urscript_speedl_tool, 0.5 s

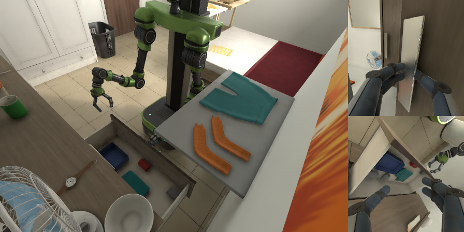R -419 854 849, 44 71 -55, 90 -35 27, 66, tips 0 -42 145, 12 41 147, -12 41 147. L -95 989 662, -62 -25 -74, -16 97 -19, 8, tips 0 17 145, 12 -9 145, -12 -9 145. Base. Camera 1487, 5 73 68, 100 -7 0

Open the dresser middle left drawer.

speedl(in_tool([0.000, 0.000, 0.000, 0.00, 0.00, 0.00]), a=5) # right
rq_move(122) # right
set_thumb([0.000, 0.000, 0.000]) # right
set_index([0.000, 0.000, 0.000]) # right
set_middle([0.000, 0.000, 0.000]) # right
speedl(in_tool([-0.001, -0.006, -0.025, 0.00, 0.00, 0.00]), a=5) # left
rq_move(255) # left
set_thumb([0.000, 0.000, 0.000]) # left
set_index([0.000, 0.000, 0.000]) # left
set_middle([0.000, 0.000, 0.000]) # left
set_base([0.000, 0.000, 0.000])
